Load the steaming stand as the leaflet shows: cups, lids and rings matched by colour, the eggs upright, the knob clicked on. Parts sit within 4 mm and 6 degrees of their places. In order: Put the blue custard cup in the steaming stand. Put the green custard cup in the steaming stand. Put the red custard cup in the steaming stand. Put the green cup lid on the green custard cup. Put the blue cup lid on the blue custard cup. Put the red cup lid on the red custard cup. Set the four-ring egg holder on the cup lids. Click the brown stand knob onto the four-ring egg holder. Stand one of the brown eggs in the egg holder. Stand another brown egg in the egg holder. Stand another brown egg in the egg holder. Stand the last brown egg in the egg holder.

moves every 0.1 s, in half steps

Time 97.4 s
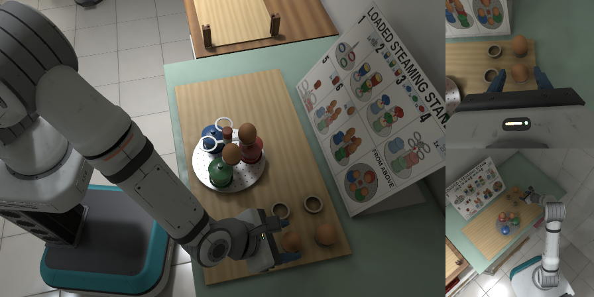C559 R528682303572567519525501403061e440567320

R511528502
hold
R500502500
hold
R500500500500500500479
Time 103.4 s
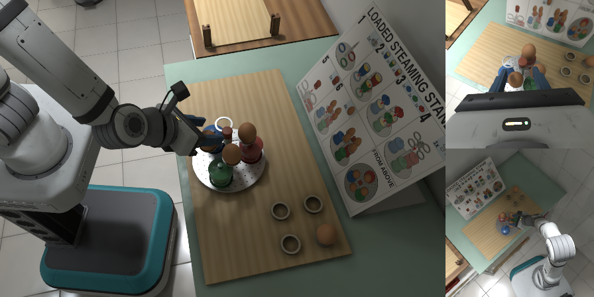C559 R487651354559570541561494421055e398537351

R560456453490536507505
R567488449494538509500
R563506450495538510500
R556518454497538509500
R556524454498538508500
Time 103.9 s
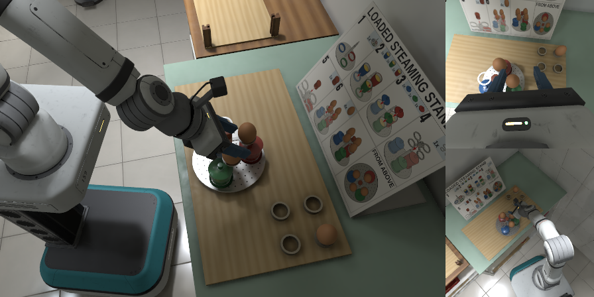C559 R503647342563577515533492406060e401538351

R553526456497538507500
R551526454498540504500
R551526457498540501500
R551526457499540498500
R554524458498538494500
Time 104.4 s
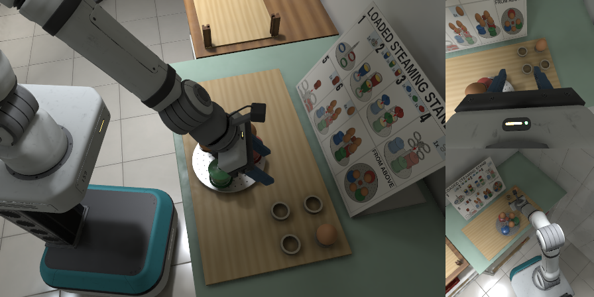C559 R516654330562578492498492400060e416543349

R551522457498536494500
R551524457499536491500
R553524456498538487500
R557526456498536482500
R557530456498534482500
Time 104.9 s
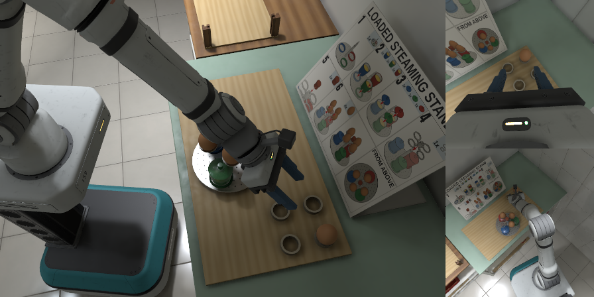C559 R530661319562573471465493407060e431551348

R559536454500534481500
R557540456501532480500
R545542466501524483500
R526538478500516488500
R511524491
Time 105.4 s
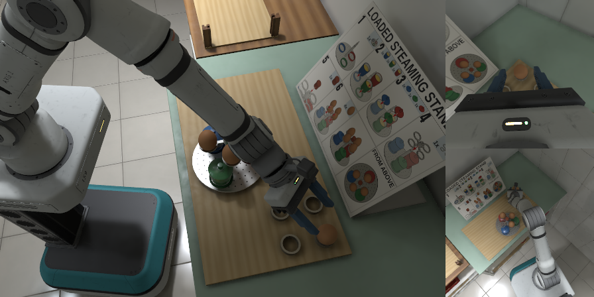C559 R543671310563564456443500418060e446563346

hold
hold
hold
hold
hold
hold
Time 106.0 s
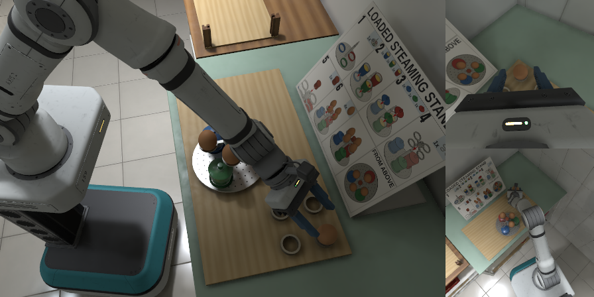C559 R543672309563563455442500418060e447564346

R508520495501500502500
R517542486
R522558483
R521554484
R515540490
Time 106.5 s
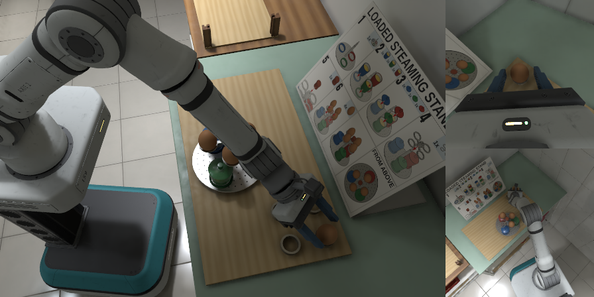C559 R548684306563564456442500418060e454572343

R512526492
R505512497
hold
hold
R500500500500502500481
R500500500
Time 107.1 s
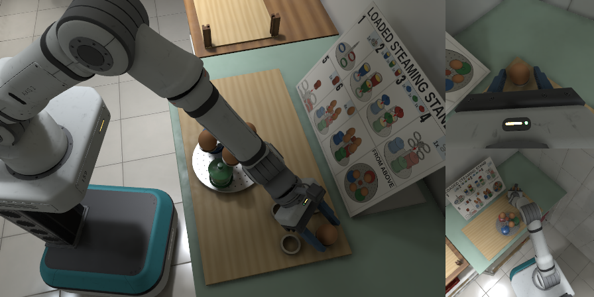C559 R549686305563564455442500419060e456575342

R500500500500500500500
hold
hold
hold
hold
R500500500500500500497
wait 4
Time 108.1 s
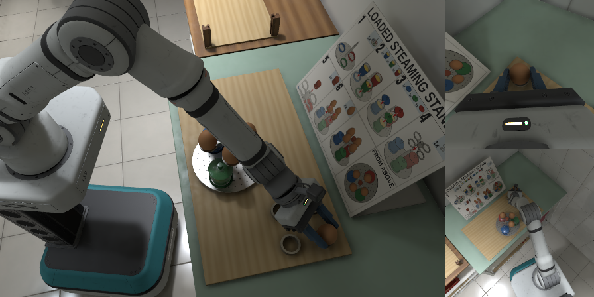C559 R549686305563564455442500419043e456575342

R497476502
R493452507
R477434527500500500500
R460434548
R446438564
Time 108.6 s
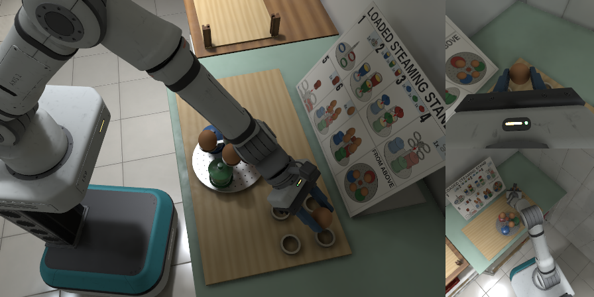C559 R543673312563564455442500419043e449566346

R438444569
R437450572
R438452574499500503500
R437452572
R436450573
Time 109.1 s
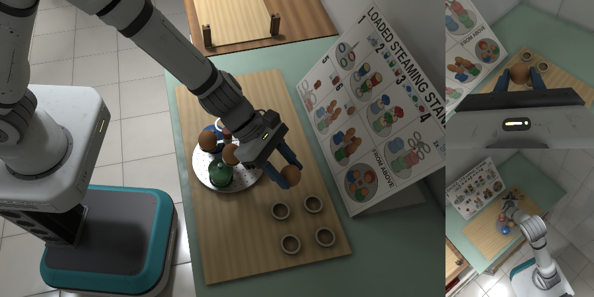C559 R527660331562564455442499418043e433551357

R436450573
R437452575
R437452575
R437452575
R436456573
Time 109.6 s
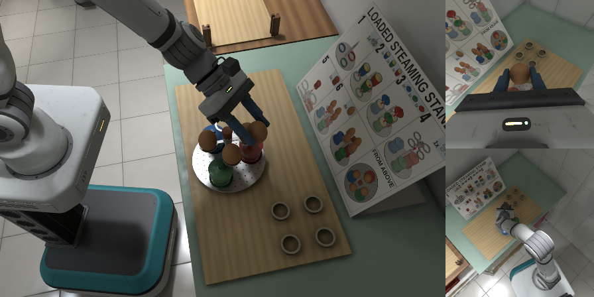C559 R510647350562564455442499418043e414541364

R435466576499500503500
R434488579
R437512575
R452548558
R470572539
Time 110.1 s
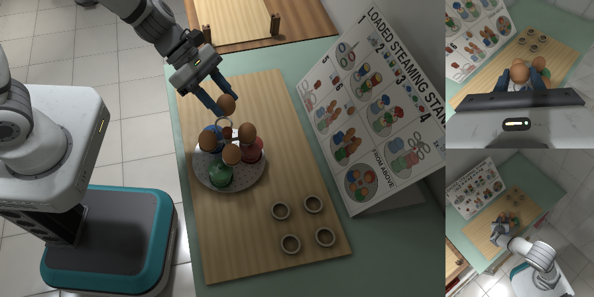C559 R494650367562564455442498418043e404539369

R486572519
R494550509
R497524502
R498508501
hold
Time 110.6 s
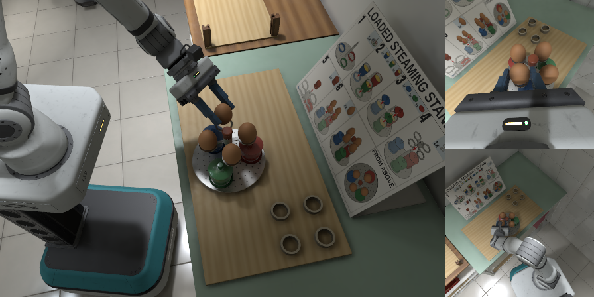C559 R493659369561565455442498418043e413542374

hold
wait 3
R502508499501502497500
R502516499502502496500
R500522500
R499520498501500497500
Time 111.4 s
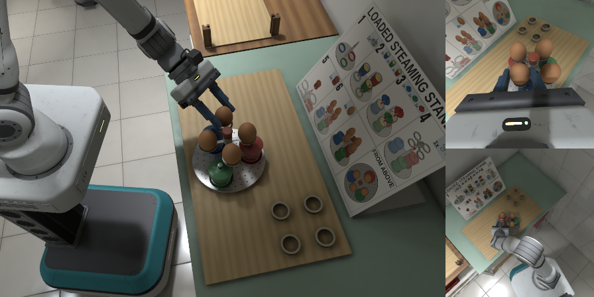C559 R493662368562564455441500419043e415544376

R499516498
R500512500
hold
hold
R500500500
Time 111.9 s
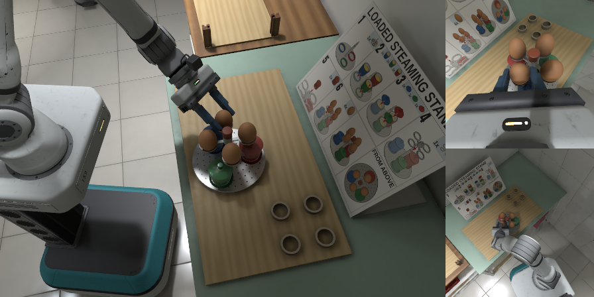C559 R493665368563564455441500419043e418545377

hold
R500500500500500500513
hold
hold
hold
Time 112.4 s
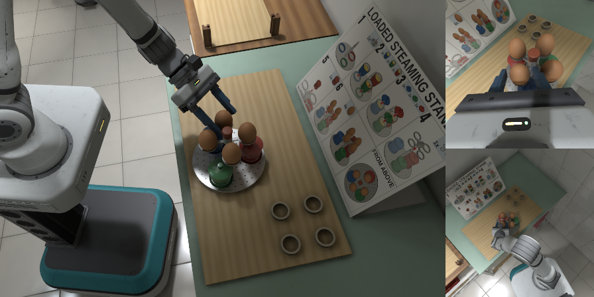C559 R493665368563564455441500419056e418545377

hold
hold
R497480502
R492460505
R473442518
R456434531500502500540
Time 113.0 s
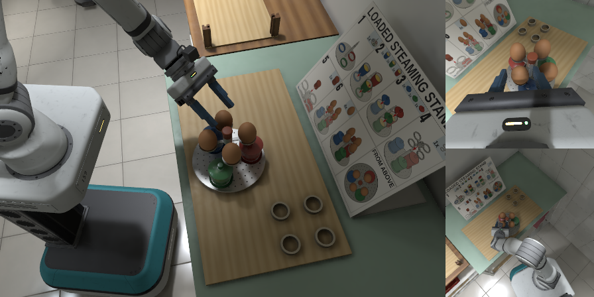C559 R491658370563564455441500419056e410541375

R445430541500502500540
R444432542500502500540
R444440542501500502540
R445452541501500502534
R458480530
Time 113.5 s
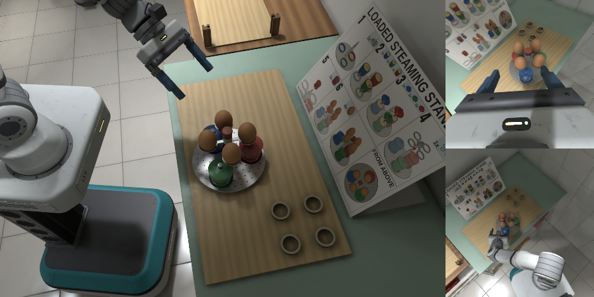C559 R477642380562564455441501419094e390536368

R476504518
R491510508
hold
hold
hold
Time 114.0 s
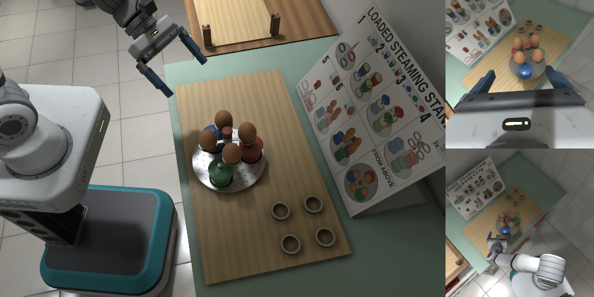C559 R473642383562564455441500419110e389536369

hold
hold
hold
hold
hold
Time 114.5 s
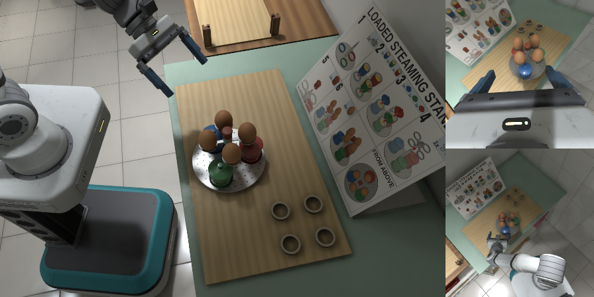C559 R473642383562564455441500419110e389536369

hold
hold
hold
hold
hold
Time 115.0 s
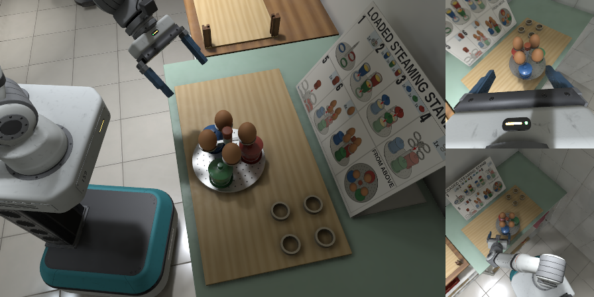C559 R473642383562564455441500419110e389536369

done
